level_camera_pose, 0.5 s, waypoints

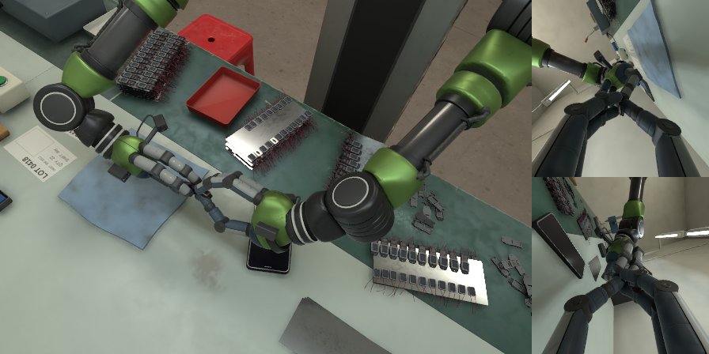R -78 505 304, 85 -9 -52, -16 -98 -10, 0, tips 0 -4 145, 12 8 146, -12 6 146. L -50 501 290, -90 8 43, -18 82 -54, 0, tips 0 9 145, 12 -6 146, -12 -8 146. Camera 621, 7 84 54, 100 -9 0
R480626326585491448484402490000t500500500i500500500m500500500 L487625323410508543482582446000t500500500i500500500m500500500

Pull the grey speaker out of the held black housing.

R480626326585491448484402490030t500480500i500515500m500518500 Lt500495497i500504498m500504498
